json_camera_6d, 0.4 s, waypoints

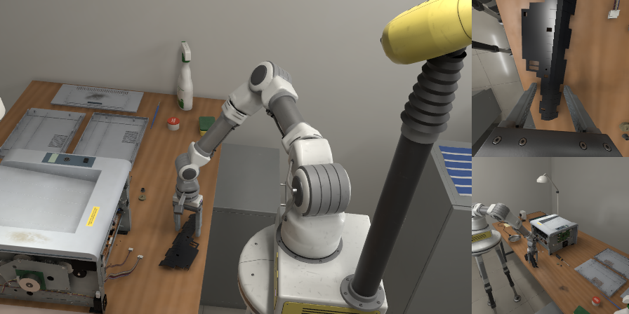R -148 224 1607, -5 80 59, -95 -23 23, 56. Camera 1180, 8 -80 -60
{"arm": {"position": [-0.148, 0.224, 1.607], "rotation": [-0.321, 0.549, -0.772, -0.946, -0.228, 0.232], "gripper": 0.056}}

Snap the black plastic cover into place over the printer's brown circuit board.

{"arm": {"position": [-0.148, 0.225, 1.608], "rotation": [-0.321, 0.549, -0.772, -0.946, -0.228, 0.232], "gripper": 0.016}}
